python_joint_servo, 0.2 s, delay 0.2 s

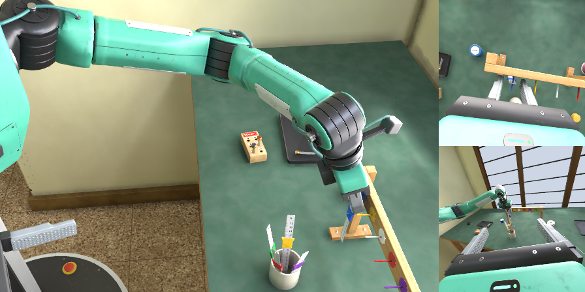R joints 78 58 -75 136 43 -24 -135, 503 -50 1176, 50 85 -16, 86 -50 1, 110. L joints 65 47 -54 87 -128 98 68, 705 396 984, 26 22 -94, 63 -78 0, 37. Torso joints 642. Camera 797 -194 1645, -40 60 -70, 84 55 0
right.servo_j([1.357, 1.020, -1.304, 2.377, 0.754, -0.416, -2.349])
right.gripper.move(0.110)
left.servo_j([1.131, 0.813, -0.945, 1.526, -2.230, 1.718, 1.185])
left.gripper.move(0.037)
torso.move(0.642)

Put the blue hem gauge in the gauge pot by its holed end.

left.servo_j([1.131, 0.811, -0.946, 1.524, -2.230, 1.718, 1.185])
left.gripper.move(0.029)
